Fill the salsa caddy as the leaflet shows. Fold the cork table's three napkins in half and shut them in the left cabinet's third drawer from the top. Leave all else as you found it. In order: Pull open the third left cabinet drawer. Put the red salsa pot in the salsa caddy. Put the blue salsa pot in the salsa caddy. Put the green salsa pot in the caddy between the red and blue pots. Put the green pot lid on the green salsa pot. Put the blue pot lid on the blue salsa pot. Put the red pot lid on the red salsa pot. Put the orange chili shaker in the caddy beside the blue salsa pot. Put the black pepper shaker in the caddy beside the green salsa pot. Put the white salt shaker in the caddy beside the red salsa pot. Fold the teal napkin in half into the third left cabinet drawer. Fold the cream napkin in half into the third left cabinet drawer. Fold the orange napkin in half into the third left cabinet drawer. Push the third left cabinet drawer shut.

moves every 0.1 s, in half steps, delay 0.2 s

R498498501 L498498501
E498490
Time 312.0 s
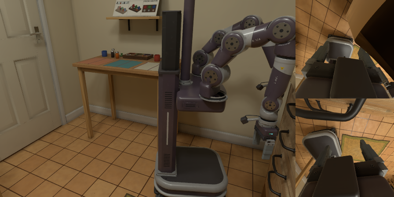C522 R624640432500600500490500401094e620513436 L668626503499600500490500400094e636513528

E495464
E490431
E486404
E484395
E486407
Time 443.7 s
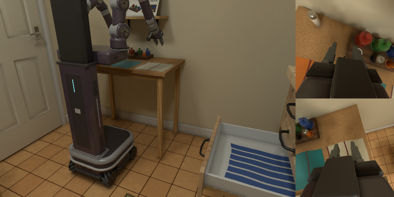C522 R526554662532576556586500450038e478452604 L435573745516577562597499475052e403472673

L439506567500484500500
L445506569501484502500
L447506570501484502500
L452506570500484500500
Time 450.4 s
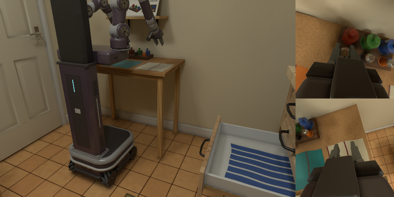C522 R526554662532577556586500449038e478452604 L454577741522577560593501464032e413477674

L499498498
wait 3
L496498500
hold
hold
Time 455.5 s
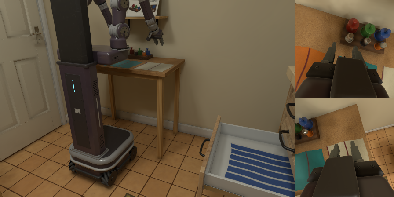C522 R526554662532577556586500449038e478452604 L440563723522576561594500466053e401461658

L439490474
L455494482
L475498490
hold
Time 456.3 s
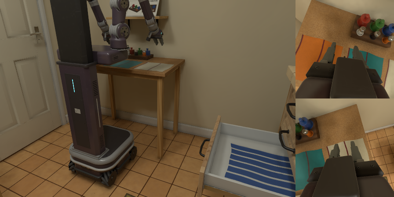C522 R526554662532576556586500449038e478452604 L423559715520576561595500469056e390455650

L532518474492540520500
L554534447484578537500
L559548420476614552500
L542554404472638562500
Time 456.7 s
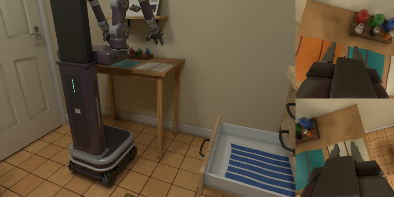C522 R526554662533576556586500449038e478452604 L426561713523579557590505458056e391455651

L512548401473648564500e536512523
Re503498501 L482534418475636559500e535510521
L467520441479612548500
L466510467485576534500
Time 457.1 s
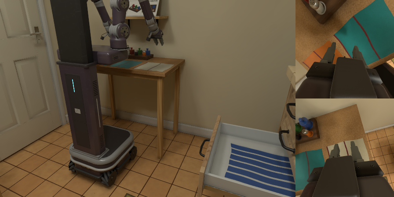C522 R526554662533577556586500449038e479452604 L434571695520596518515515402056e397457656

L480504485493536517500
hold
hold
L497498499498500501500
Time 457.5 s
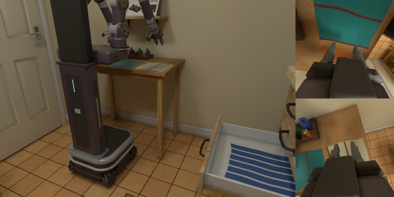C522 R526554662533576556586500449038e479452604 L429574687500600501456501410056e402459658

R497500499499498498500
R493504503494492496500 L497500499500500500500
R486510507484484490500
R477516511475474485500 L499498498
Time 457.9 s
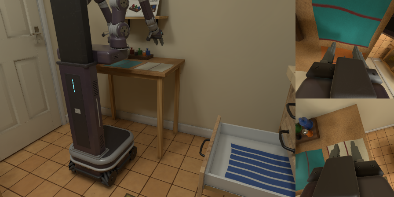C522 R526554662533577556587500450038e479452604 L429574687500600500456499410056e402459658

R466522517469462482500
R451530519461450479500
R435534518455440480500
R421536516452432483500
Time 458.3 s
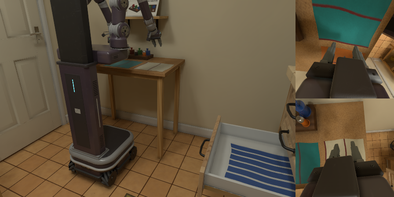C522 R522558664530582548593484468038e477453607 L429574687500600500456500410056e402459658

R408536512451426491500e486502554
R397536508451420495500e474514544 Le500500500
R378532501453414503500
R380526496459418507500
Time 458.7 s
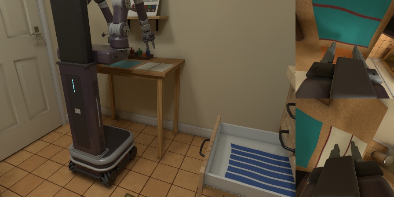C522 R508565668523592531593470520038e475454617 L429574687500600500456500410056e402459658

R394520492467428509500
R408514489473438513500
R428508488479452512500
R448504490487468511500
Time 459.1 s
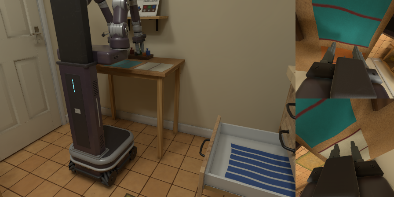C522 R483571668508599509565488575038e468457625 L428574687500600500456500410056e402459658

R473500495495484507500
R492500497
hold
hold
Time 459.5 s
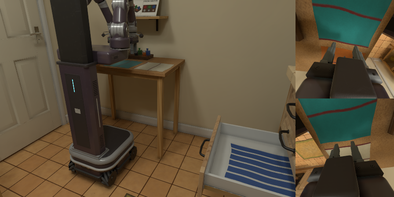C522 R472572667500600500544500590038e464458628 L428574687500600500456500410056e402459658

hold
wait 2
R501498497
hold
hold
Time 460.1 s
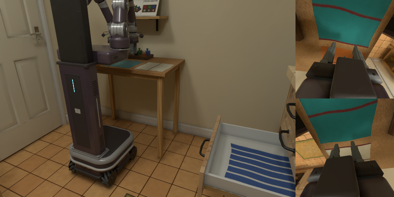C522 R472573667500600500544500590038e465458628 L428574687500600500456500410056e402459658

hold
R499510498502500499503 L499510498
R499522498502500499507 L499522498
R498536496 L499536498
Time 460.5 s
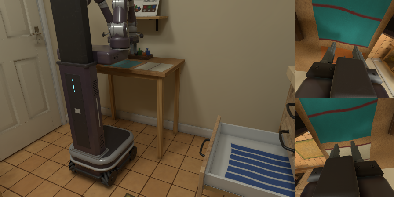C522 R472573666500600500544500590038e465458628 L429574687500600500456500410056e402459658

R498544496500500500504 L499544498
R498548496 L498548496
R498546496500500500504 L498548496
R498546496 L498548496
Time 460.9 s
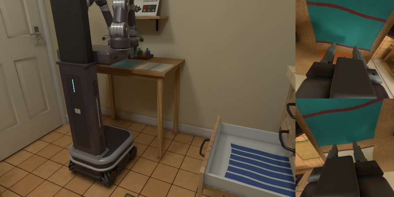C522 R472581666500600500544500590049e465462632 L428583687500600500456500410056e405463662

R500546496 L498546496
R500538496 L499536498
R499524498502500499500 L499524498
R499510498
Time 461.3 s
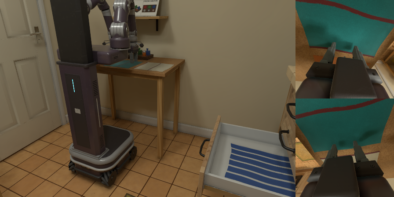C522 R472591666500600500544500590053e467469639 L428593686500600500456500410056e410470666

R498502496500500500503 L499502498
L499498498
hold
hold
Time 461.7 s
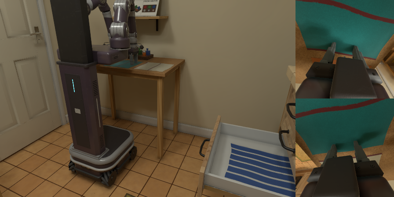C522 R472594665500600500544500590056e467471641 L428596686500600500456500410056e411472668

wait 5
L501500497
R499502498 L501502497
R499504498 L500504500
R499504498 L500504500
R500504500 L499504498502500499497
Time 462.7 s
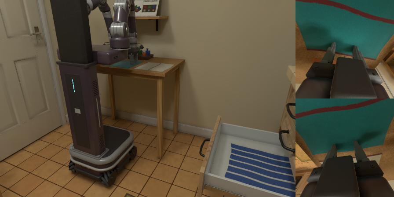C522 R472594665500600500544500590056e467471641 L428596686500600500456500410056e411473668

L500504500502500499496
R500502500 L500504500499500498509
R500504500502500499497
L500504500502500499500
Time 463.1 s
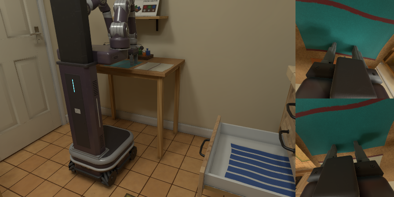C522 R472595665500600500544500590056e467472642 L428596686499600500456500410052e411473668

hold
hold
R500502500
hold
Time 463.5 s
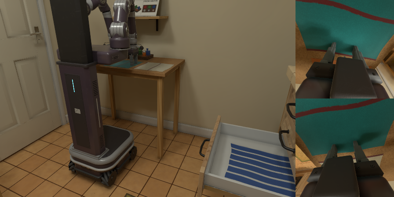C522 R472595665500600500544500590053e467472642 L428596686500600500456500410055e411473668

hold
R501502502500500500494 L500504500502500499492
hold
L500502500
R499504498
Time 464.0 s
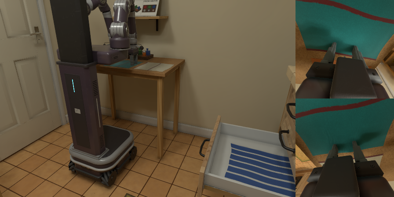C522 R472595666500600500544500590048e467472642 L428596686499600500456500410048e411473668

R499504498502498499495 L500504500501500497495
hold
R500502500500500500500
hold
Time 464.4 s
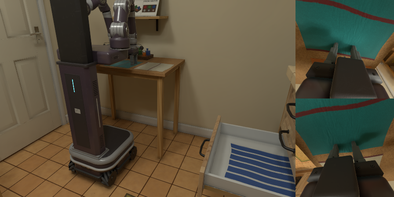C522 R472595665501600500544500590043e467472642 L428596686500600500456500410043e411473668

R500502500500500500493 L501502502502500499493
R500504500
hold
L500504500
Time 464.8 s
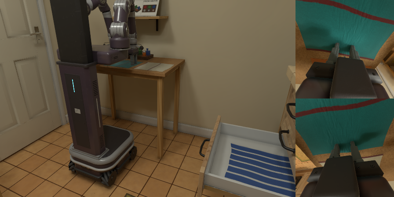C522 R472595665500600500544500590036e467472642 L428596686500600500456500410036e411473668

R500502500500500500495 L500504500500500500495
hold
R500504500
hold
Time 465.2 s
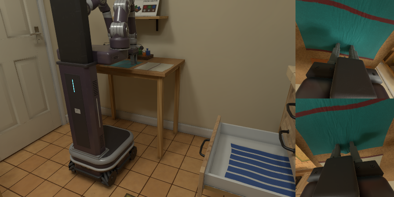C522 R472595665500600500544500590032e467473642 L428596686500600499456499410031e411473668

R500504500502500499493 L501504502502500499494
hold
hold
R500502500
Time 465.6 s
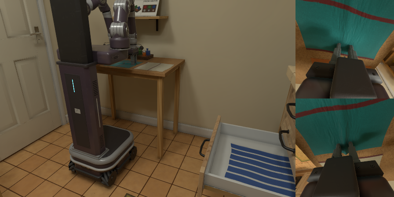C522 R472595665501600500544500590025e467472642 L428596686500600500456500410026e411473668

R500504500500500500495 L500502500502500499494
hold
L500504500
R500502500
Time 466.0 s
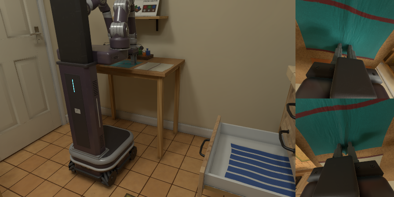C522 R472595665501600500544500590021e467472642 L428596686500600500456500410020e411473668

R500502500501500502493 L500504500499500498494
hold
R500504500
L501504502
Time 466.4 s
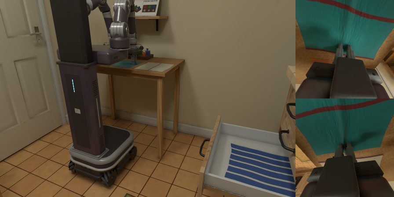C522 R472595665500600500544500590014e467472642 L428596686500600499456500410015e411473668

R500504500502500499495 L501504502502500499495
hold
hold
hold
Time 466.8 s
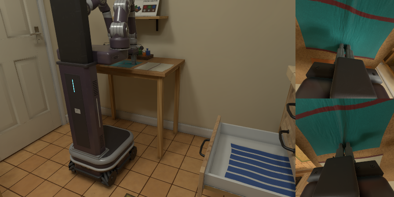C522 R472595665500600500544499590010e467472642 L428596686500600500456500410010e411473668

R500502500500498500497 L501502502500500500497
hold
R500504500500500500504 L500504500500500500504
hold
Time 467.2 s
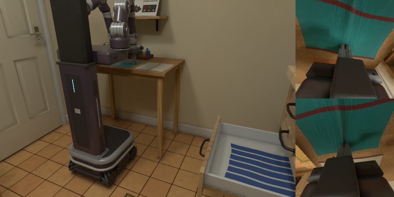C522 R472595665500600500544500590004e467472642 L428596686500600500456500410004e411473668

R500504500500500500495 L499504498502500499495
hold
L500504500
R500502500
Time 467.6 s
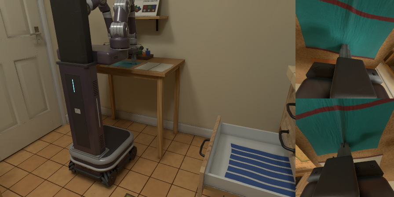C522 R472595665500600500544500590002e467472642 L428596686500600500456500410000e411473668

hold
R500504500
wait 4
L500496500
L500494500
L500492500
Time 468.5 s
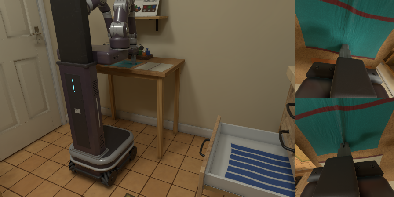C522 R472595665500600500544500590002e467473642 L428596686500600500456500410000e411473668

L499490498
L499492498
hold
hold
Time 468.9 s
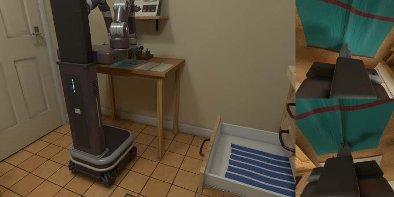C522 R472595666500600500544500590002e467472642 L428594686500600501456501410000e411472667

L502500499498500501530
L504500500496500502540
L506498499496500502540
L506498499496502502520
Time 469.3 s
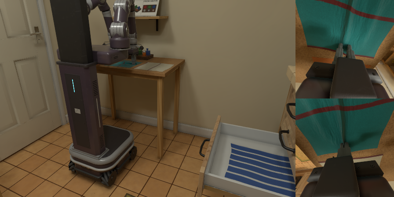C522 R472595666500600500544500590002e467472642 L428594686500600500456500410031e411472667

hold
L502500499500500500500
hold
hold
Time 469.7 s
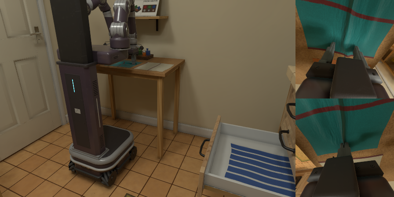C522 R472595666500600500544500590002e467472642 L430594686499600498456497410060e411472668

hold
L499500498
L499502498
L499504498
L500506500
L500506500
L499504498
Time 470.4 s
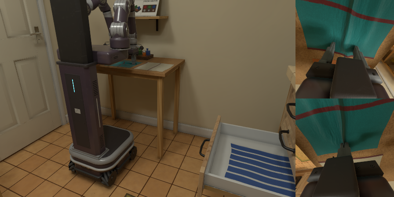C522 R472595666500600500544500590002e467472642 L430595686499600498456498410060e412473668

L499504498
hold
L499504498
hold
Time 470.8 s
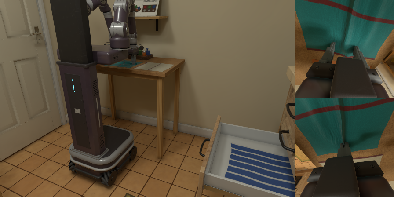C522 R472595665500600500544500590002e467472642 L430596686499600498456498410060e412473668

L499506498
hold
L499504498
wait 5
L499504498499500498500
hold
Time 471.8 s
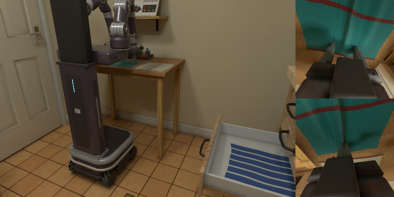C522 R472595665500600500544500590002e467473642 L430596686499600499456499410060e412473668

hold
hold
L499506498
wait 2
L499504498498500501493
hold
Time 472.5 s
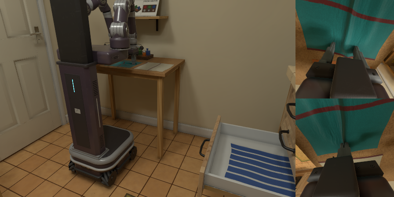C522 R472595665500600500544500590002e467473642 L430596686500600499456499410060e412473668

hold
hold
L498506496498500501495
hold
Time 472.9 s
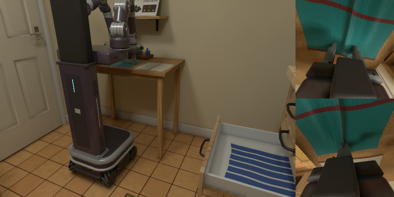C522 R472595666500600500544500590002e467472642 L430596687500600499456499410053e412473668

L498504496
hold
L498506496498500501495
hold
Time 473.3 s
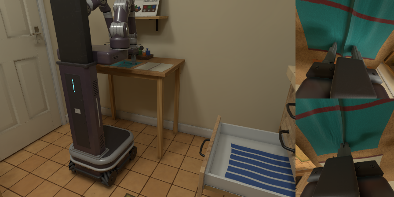C522 R472595666500600500544500590002e467472642 L430596687500600499456499410048e412473668

L498504496
hold
L498504496498500501494
L497506495
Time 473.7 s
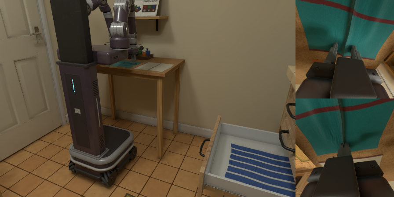C522 R472595666500600500544500590002e467472642 L430596687500600499456499410044e412473668

hold
L497504495
L497504495497500499494
hold
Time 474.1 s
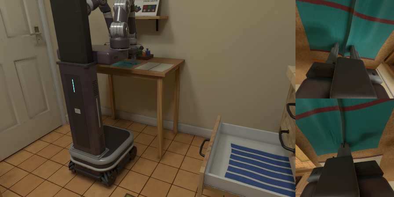C522 R472595666500600500544500590002e467472642 L430596687499600499456499410039e412473668

L498506496
hold
L498506496498500501495
L498504496
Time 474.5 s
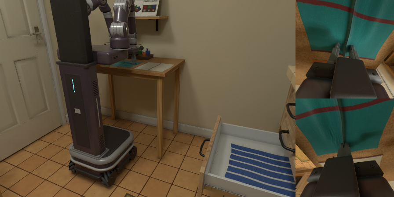C522 R472595665500600500544500590002e467472642 L430596687500600499456499410033e412473668

hold
hold
L497506495498500501494
hold
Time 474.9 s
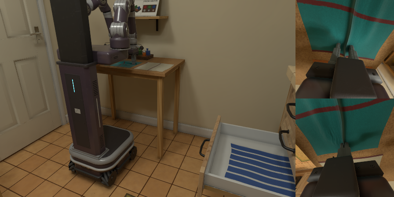C522 R472595666500600500544500590002e467472642 L430596687500600499456499410029e412473668

hold
L497504495
L497504495498500501494
hold
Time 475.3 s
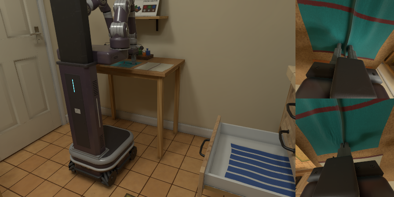C522 R472595666500600500544500590002e467472642 L430596687500600499456499410024e412473668

hold
L497506495
L497506495498500501494
hold
L498504496
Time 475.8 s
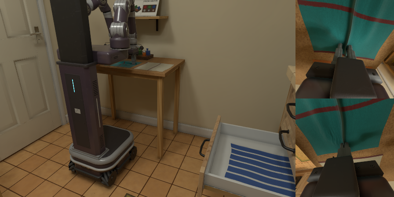C522 R472595666500600500544500590002e467472642 L430596687500600499455499410019e412473668

hold
L498506496497498499496
hold
L498504496500500500500
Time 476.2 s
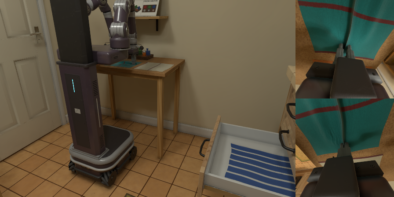C522 R472595666500600500544500590002e467472642 L430596687499600499455499410010e412474668

hold
L498504496498500501497
L498506496498500501497
hold
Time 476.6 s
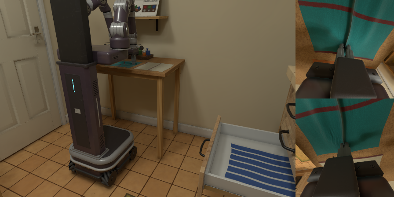C522 R472595665500600500544500590002e467472642 L430596686499600499456499410006e412473668

L500504500
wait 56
L500500500
hold
L500500500500500500495
hold
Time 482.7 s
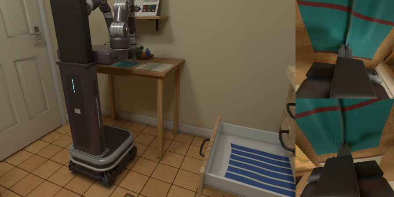C522 R472595666500600500544500590002e467473642 L430596686499600499456498410004e412473668

hold
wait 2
R500496500 L499492498
R500486500 L499484498
R499474498 L499472498
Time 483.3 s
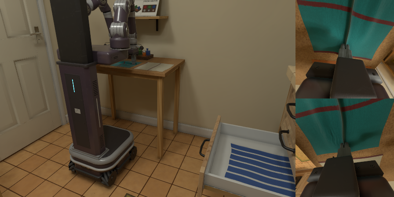C522 R472595666500600500544500590002e467472642 L430596686499600498456498410002e412473668

R498466496 L496466497
R498462496 L497462499
R499464498 L499464498502500499500
R500464500 L499464498
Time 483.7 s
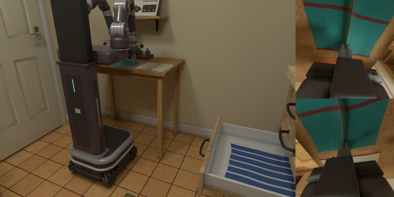C522 R472590666500600500544500590002e467469639 L430591686499600499456498410002e410470666

R500464500 L499464498
R500464500 L499464498
R499464498 L499464498
R499464498 L497464499
